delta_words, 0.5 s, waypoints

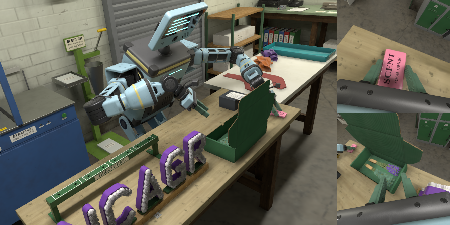R 118 584 1074, 73 69 0, -3 4 -100, 35. L 572 808 1425, 52 77 -38, -57 -2 -82, 54. Base. Camera 829, -4 47 88, 100 7 0

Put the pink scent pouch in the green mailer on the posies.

R right 0 L left 9 up 88 away 5 tipaway 0 close 1 B500500500
